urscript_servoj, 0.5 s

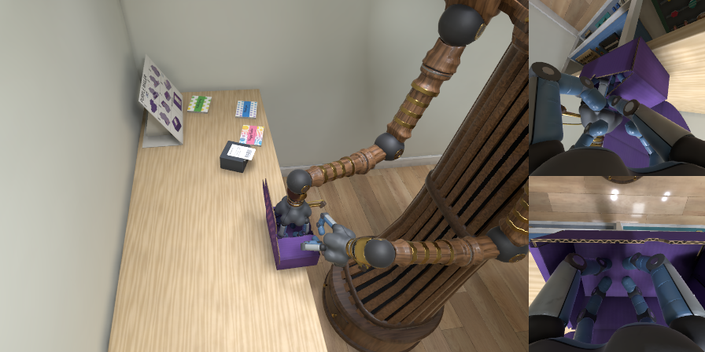R joints -31 11 10 87 -2 -97 -25, 584 -33 21, 1 0 -100, 69 72 1, 32, tips 0 -25 178, 27 0 179, 0 26 179, -27 0 179. L joints -10 -15 10 115 42 -76 -85, 525 84 113, 37 -62 -70, 4 76 -65, 5, tips 0 -9 174, 34 0 132, 0 -34 132, -34 0 132. Torso joints 561. Base. Camera 846 663 1107, -14 -67 -73, -99 16 5
servoj([-0.5422, 0.1951, 0.1793, 1.5181, -0.0368, -1.6982, -0.4438]) # right
rq_move(213) # right
set_thumb([0.000, -0.025, 0.178]) # right
set_index([0.027, 0.000, 0.179]) # right
set_middle([0.000, 0.026, 0.179]) # right
set_ring([-0.027, 0.000, 0.179]) # right
servoj([-0.1806, -0.2593, 0.1787, 2.0088, 0.7276, -1.3232, -1.4823]) # left
rq_move(248) # left
set_thumb([0.000, -0.009, 0.174]) # left
set_index([0.034, 0.000, 0.132]) # left
set_middle([0.000, -0.034, 0.132]) # left
set_ring([-0.034, 0.000, 0.132]) # left
set_torso([0.561])
set_base([0.000, 0.000, 0.0000])

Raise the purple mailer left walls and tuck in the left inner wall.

servoj([-0.5439, 0.1868, 0.1784, 1.5077, -0.0386, -1.6729, -0.4400]) # right
rq_move(204) # right
set_thumb([0.000, -0.031, 0.181]) # right
set_index([0.030, 0.000, 0.181]) # right
set_middle([0.000, 0.028, 0.180]) # right
servoj([-0.2537, -0.2192, 0.1617, 2.0224, 0.5473, -1.3934, -1.6089]) # left
rq_move(239) # left
set_thumb([0.000, -0.002, 0.178]) # left
set_torso([0.560])
set_base([0.000, 0.000, 0.0001])
